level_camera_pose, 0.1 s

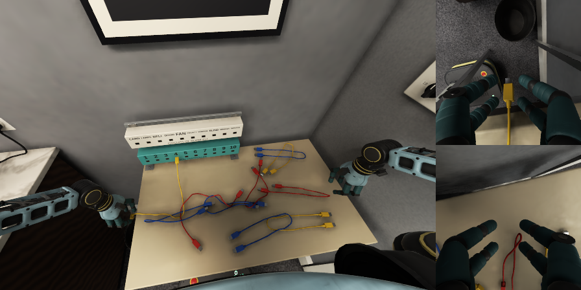R 472 596 281, 1 100 0, -6 0 -100, 30, tips 18 -23 131, 19 23 131, -19 23 131, -19 -23 131. L -367 691 199, 13 99 0, 7 -1 100, 27, tips 19 22 131, 19 -22 131, -19 -22 131, -19 21 131. Base. Camera 1449, 0 77 63, 100 0 0
R618649320501600500494500400030t500500500i500500500m500500500r500500500 L408673300513599500507499600027t500500500i500500500m500500500r500500500 B500500500

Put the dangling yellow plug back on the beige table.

Rr500499500
